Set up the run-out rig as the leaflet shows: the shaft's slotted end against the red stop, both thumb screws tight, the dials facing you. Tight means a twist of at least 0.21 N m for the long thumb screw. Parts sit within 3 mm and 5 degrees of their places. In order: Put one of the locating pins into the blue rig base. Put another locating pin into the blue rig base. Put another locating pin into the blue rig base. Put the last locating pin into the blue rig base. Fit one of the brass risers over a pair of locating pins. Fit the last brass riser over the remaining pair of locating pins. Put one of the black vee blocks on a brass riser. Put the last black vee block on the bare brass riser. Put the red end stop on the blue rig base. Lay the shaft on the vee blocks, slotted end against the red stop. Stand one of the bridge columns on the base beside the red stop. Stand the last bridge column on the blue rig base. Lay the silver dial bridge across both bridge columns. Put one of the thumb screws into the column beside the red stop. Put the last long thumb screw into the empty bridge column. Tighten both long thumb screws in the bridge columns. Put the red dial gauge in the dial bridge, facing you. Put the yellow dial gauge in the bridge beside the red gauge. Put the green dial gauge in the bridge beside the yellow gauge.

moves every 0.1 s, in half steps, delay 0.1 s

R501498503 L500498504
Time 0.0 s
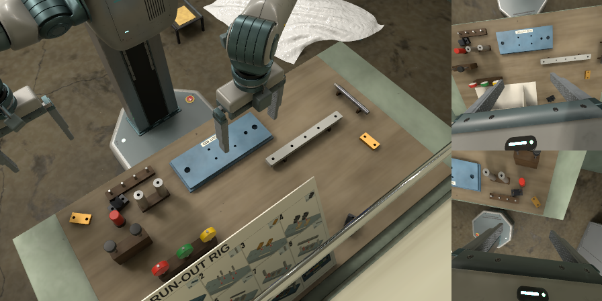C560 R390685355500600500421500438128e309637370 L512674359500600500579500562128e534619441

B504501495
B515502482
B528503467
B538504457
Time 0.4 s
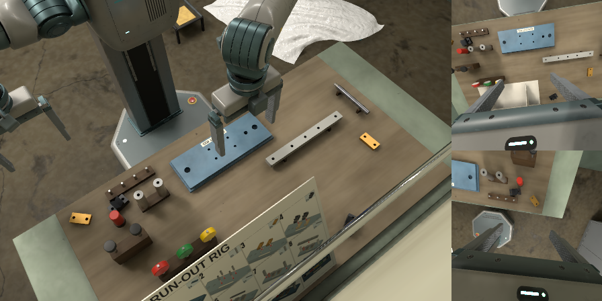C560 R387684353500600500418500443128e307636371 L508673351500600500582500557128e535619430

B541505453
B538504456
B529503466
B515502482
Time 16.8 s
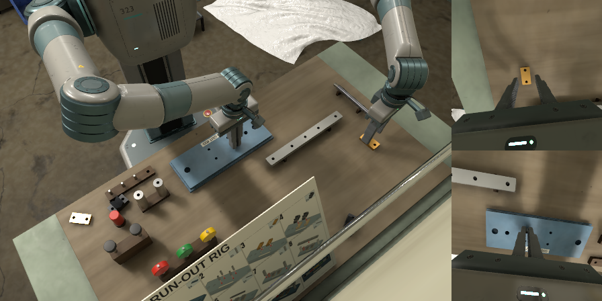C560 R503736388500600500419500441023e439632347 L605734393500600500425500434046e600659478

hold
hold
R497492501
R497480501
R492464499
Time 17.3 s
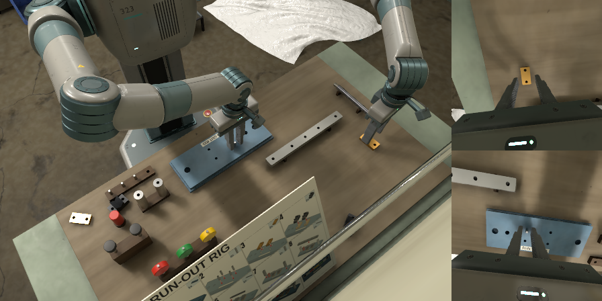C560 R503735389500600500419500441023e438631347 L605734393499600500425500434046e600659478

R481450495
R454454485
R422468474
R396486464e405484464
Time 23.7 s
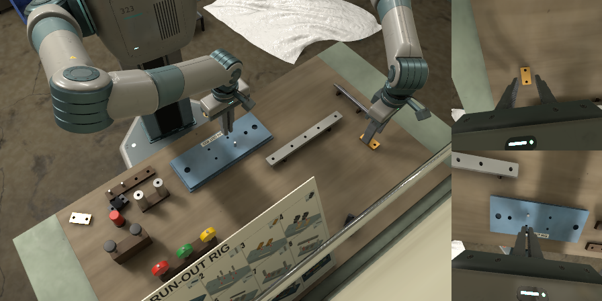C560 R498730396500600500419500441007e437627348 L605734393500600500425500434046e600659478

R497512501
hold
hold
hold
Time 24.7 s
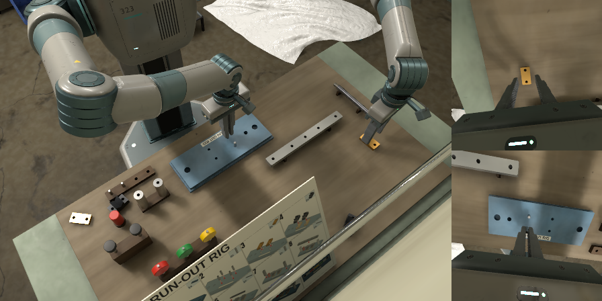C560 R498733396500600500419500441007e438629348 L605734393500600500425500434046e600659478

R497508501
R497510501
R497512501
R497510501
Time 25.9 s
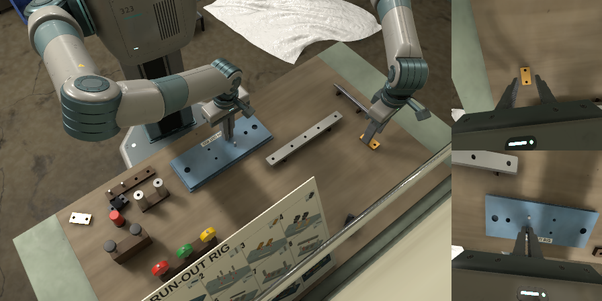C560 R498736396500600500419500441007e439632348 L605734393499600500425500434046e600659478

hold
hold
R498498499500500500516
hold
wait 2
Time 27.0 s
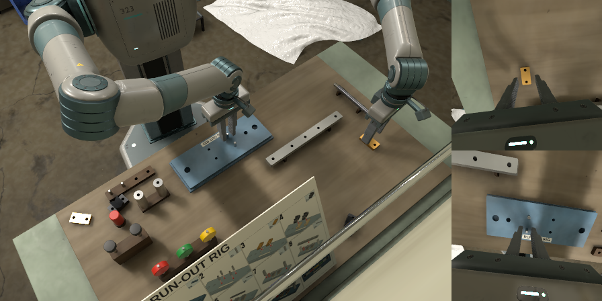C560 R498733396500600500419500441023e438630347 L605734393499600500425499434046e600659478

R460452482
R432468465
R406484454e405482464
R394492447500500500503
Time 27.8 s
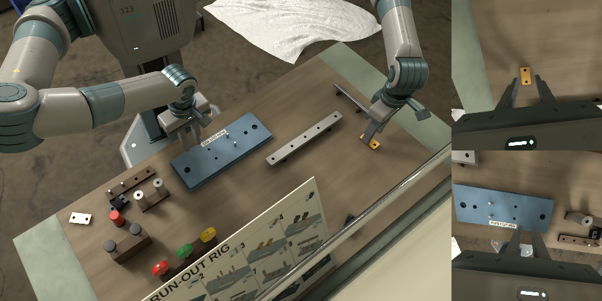C560 R467726380501600500419500441026e402624337 L605734393499600500425499434046e600659478

R388496444e365502489
R388496444e362508497
R388496444e359512504
R390496445e358516512
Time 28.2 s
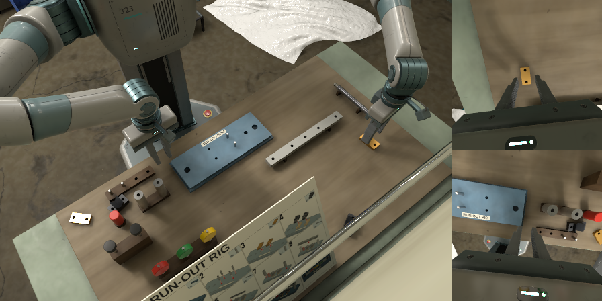C560 R447726370501600500419501441026e376625336 L605734393499600500425499434046e600659478

R392496446e361516522
R397496450e367516528
R409498457
R426502465
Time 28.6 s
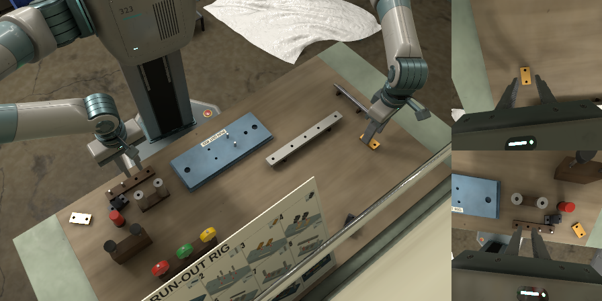C560 R429725360501600500419501441026e351628341 L605734393499600500425499434046e600659478

R450510474
R472516485
R490514494
hold
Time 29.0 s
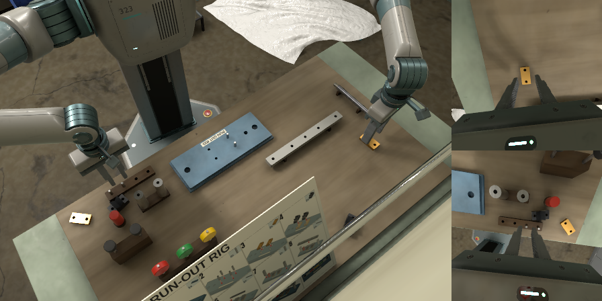C560 R422728357500600500419500441026e343632343 L605734393500600500425500434046e600659478

hold
hold
hold
R497500501
R499506502
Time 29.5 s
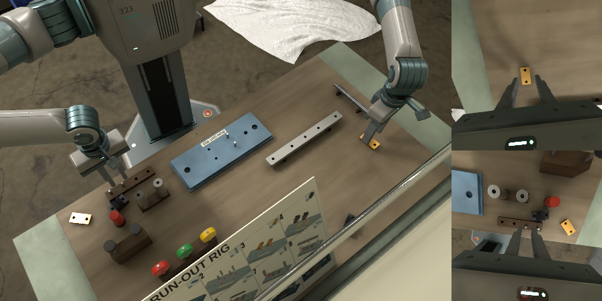C560 R422728357500600500419500441026e343632343 L605734393500600500425500434046e600659478

R499516504
R500526504
R500534504
R501536503
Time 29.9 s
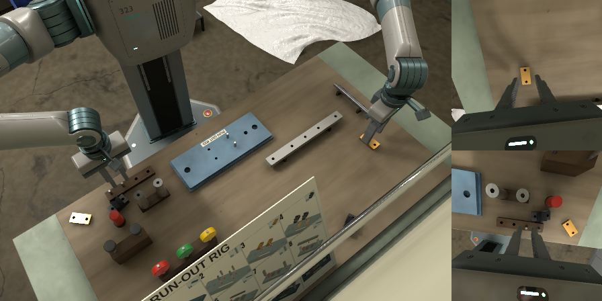C560 R422732357500600500419500441026e345635342 L605734393500600500425500434046e600659478

R499534502e506540490
R499526502e501538492
R497518501
R497508501
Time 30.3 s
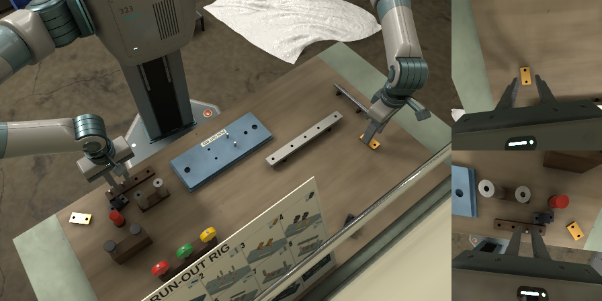C560 R423738357500600500419500441026e345640340 L605734393500600500425500434046e600659478

hold
hold
hold
R499500502500500500474
hold
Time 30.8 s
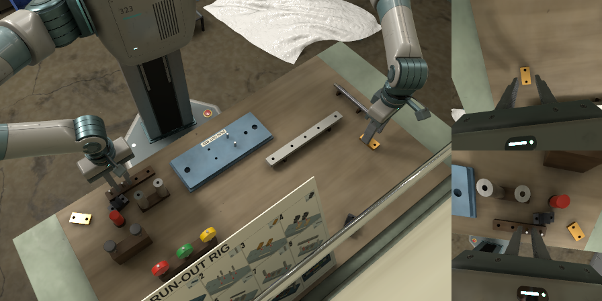C560 R423738357500600500419500441025e345641340 L605734393500600500425500434046e600659478

hold
hold
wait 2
R497488501
R497474501
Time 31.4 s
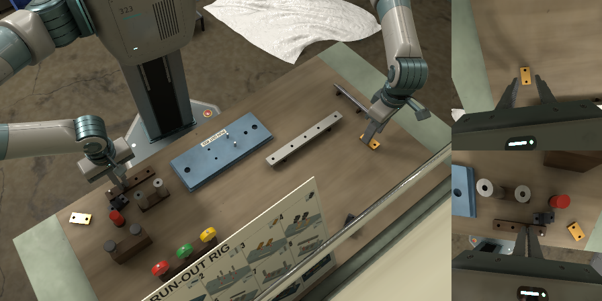C560 R423738357500600500419500441007e345641340 L605734393500600500425500434046e600659478

R499458502
R504448501
R515448506
R532454512e537464493
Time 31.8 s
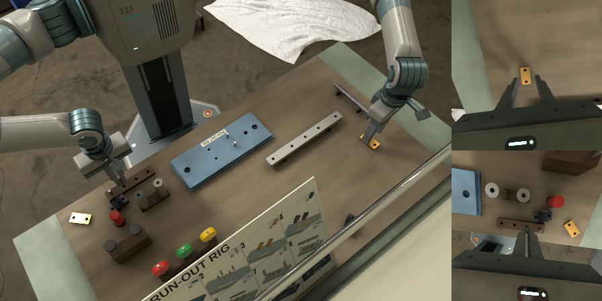C560 R423729357500600500419500441007e344636342 L605734393500600500425500434046e600659478

R562470522e577466478
R590484528e613470468
R609496535e633478465
R616498538e642488471
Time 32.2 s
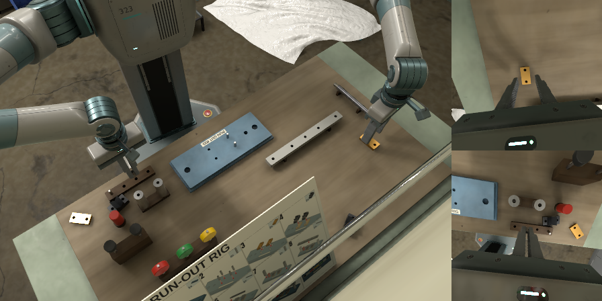C560 R438726362499600500419499441007e362630337 L605734393500600500425500434046e600659478

R615500540e640490481
R615498540e638492491
R616500538e634496498
R618498539e632504503
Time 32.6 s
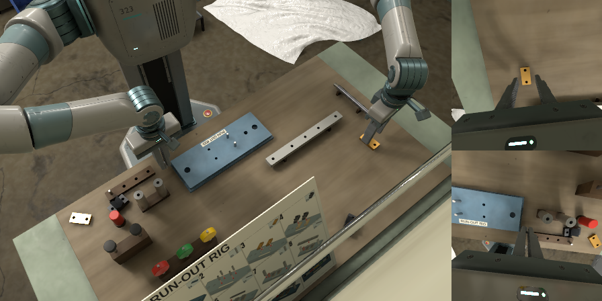C560 R460726369499600500419499441007e389628335 L605734393500600500425500434046e600660478

R616500538e627504510
R612500537e620506516
R600500534e604508518
R587502529e587512518
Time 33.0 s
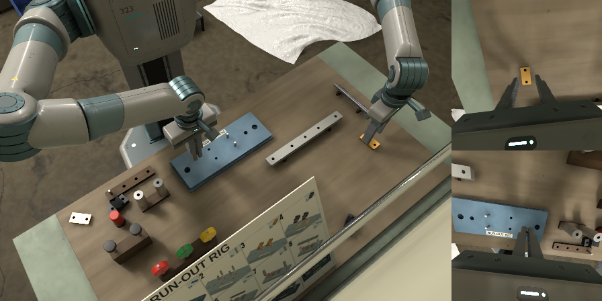C560 R481726375499600500419499441007e411629337 L605734393500600500425500434046e600659478

R559514520e561516513
R534524513
R513526505
R501522503501500498500
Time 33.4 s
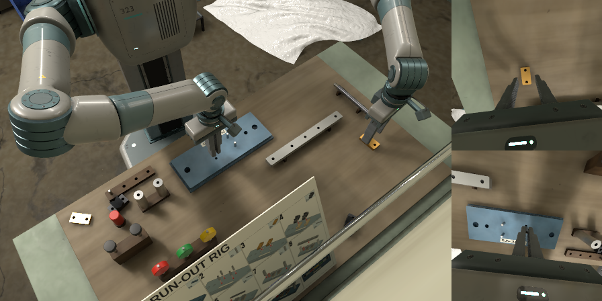C560 R489730378500600500419500441007e420631339 L605734393500600500425500434046e600659478

R497514501
hold
hold
hold
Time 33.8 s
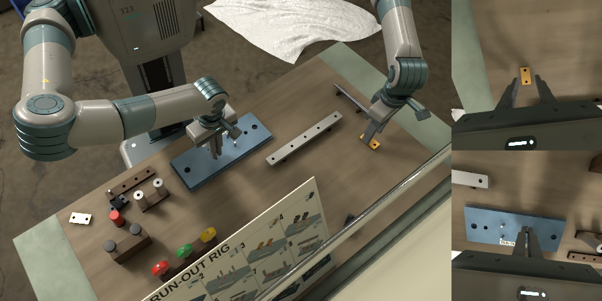C560 R489732378500600500419500441007e421633339 L605734393500600500425499434046e600659478

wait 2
R496502500
R496506500
R497510501
R497512501
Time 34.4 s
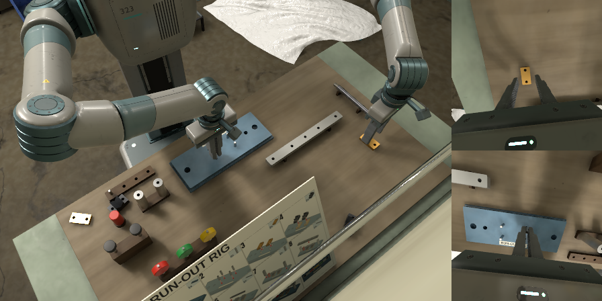C560 R489733378500600500419500441007e421634339 L605734393500600500425500434046e600659478

R497512501
R497512501
R497512501
R497512501
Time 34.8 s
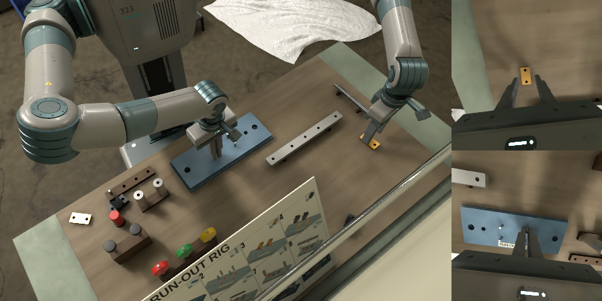C560 R489735378500600500419500441007e421635338 L605734393500600500425500434046e600659478

R497510501
R497506501
R497498501
hold
hold
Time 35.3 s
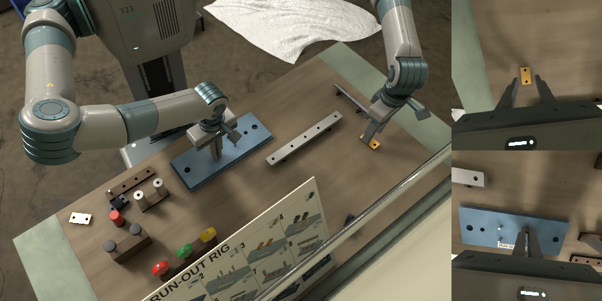C560 R489736378500600500419500441007e421636338 L605734393500600500425500434046e600659478

hold
hold
hold
R498498499500500500516
hold
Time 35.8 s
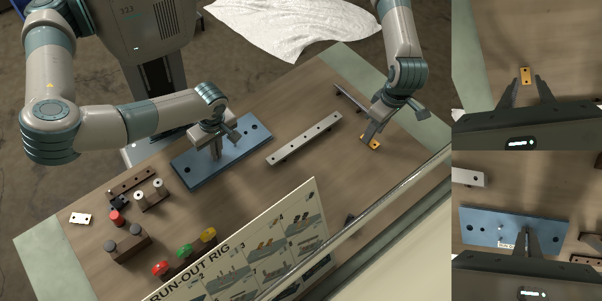C560 R489736378500600500419500441018e421636338 L605734393500600500425500434046e600659478

hold
hold
R497496501
R497486501
R496470500
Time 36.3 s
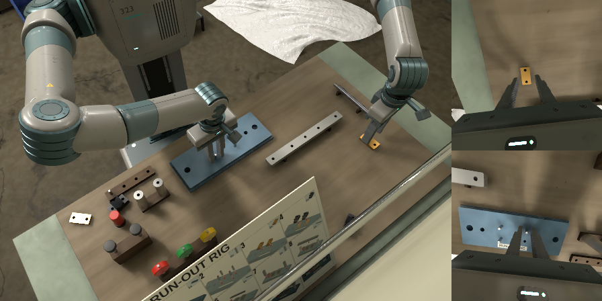C560 R489735378500600500419500441023e421636338 L605734393500600500425500434046e600659478

R490454498
R474444494
R446448484
R418458473e411472485
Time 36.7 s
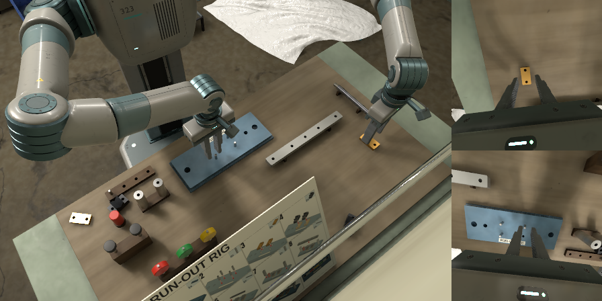C560 R485727377500600500419500441023e415630338 L605734393499600500425499434046e600659478

R398466465e391476484
R390470462500500500503e381482487
R388470462e375488491
R388472462e372490498
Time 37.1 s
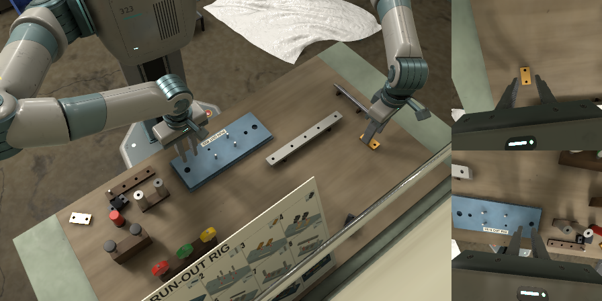C560 R466721370501600500419501441026e393626335 L605734393499600500425499434046e600659478

R386476461
R386482461
R386496461
R386508461e375526519
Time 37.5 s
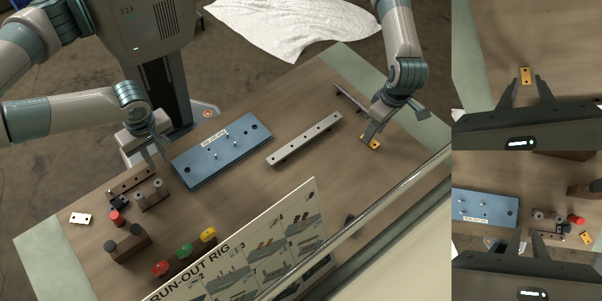C560 R446718362501600500419501441026e368627337 L605734393499600500425499434046e600659478

R386520461e375530525
R390522462e379532531
R394524464e386538536
R405524468e398538536
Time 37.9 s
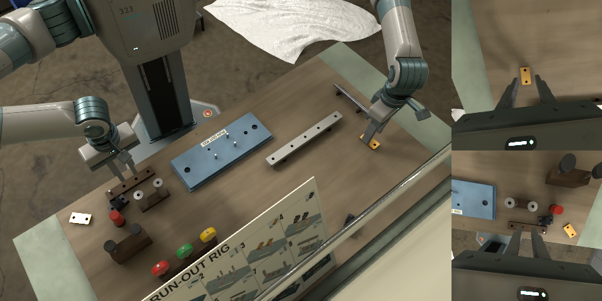C560 R426722355501600500419501441026e344633342 L605734393499600500425499434046e600659478

R422524474e421534532
R443524480
R466522489
R484518496
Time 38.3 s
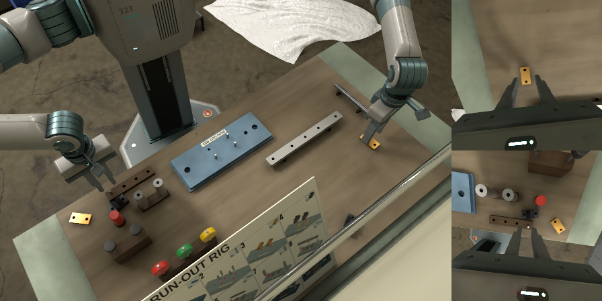C560 R415726351501600500419501441026e332639348 L605734393500600500425500434046e600659478

R496510500
R499504502
hold
hold
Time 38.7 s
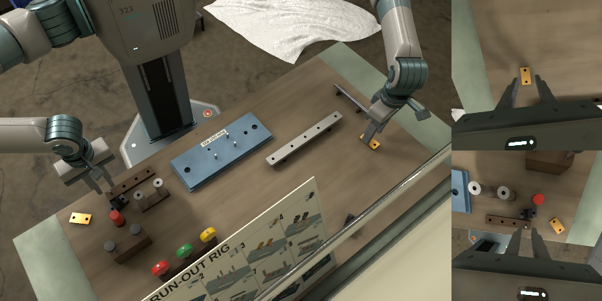C560 R414728351500600500419500441026e331640348 L605734393500600500425500434046e600659478

hold
R499506502
R499514502
R501526503
R501532503
